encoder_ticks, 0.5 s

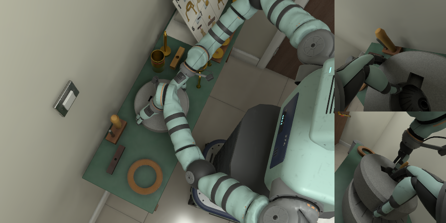R joints 49 58 -87 96 -41 4 111, 425 -142 858, 5 31 -95, 58 76 28, 71, tips 11 -12 102, 18 71 106, 4 72 105. L joints 49 -7 -46 55 41 -110 146, 493 -48 860, -3 -25 -97, -58 -78 22, 67, tips 12 -13 105, 19 -92 101, 3 -93 104. Torso joints 356. Camera 309 298 2119, 9 -28 -95, -95 -31 0
2610,2705,1053,3140,1584,2090,3306,71,11,-12,102,18,71,106,4,72,105,2609,1973,1527,2672,2515,796,3708,67,12,-13,105,19,-92,101,3,-93,104,356

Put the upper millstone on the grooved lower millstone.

2592,2726,1090,3130,1571,2136,3278,56,15,34,103,17,56,105,4,67,104,2673,1936,1473,2590,2556,837,3739,53,15,-37,99,17,-58,105,3,-70,105,356
